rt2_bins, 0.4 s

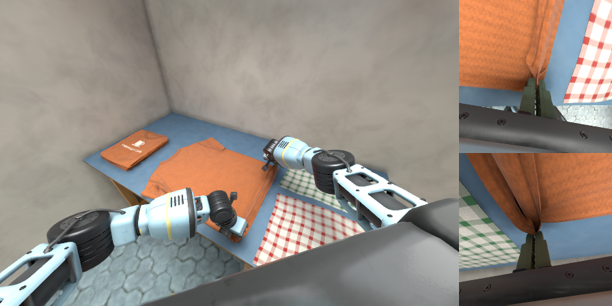R 642 -440 838, 32 -43 -84, 72 69 -7, 2. L 325 -112 840, -6 -29 -96, -70 -67 24, 4. Base. Head -14 40. Camera 91 -21 1453, 74 -19 -64, -25 -97 0

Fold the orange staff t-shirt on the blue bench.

0 131 131 115 135 129 126 255 131 131 116 137 118 128 239 128 128 128 128 128
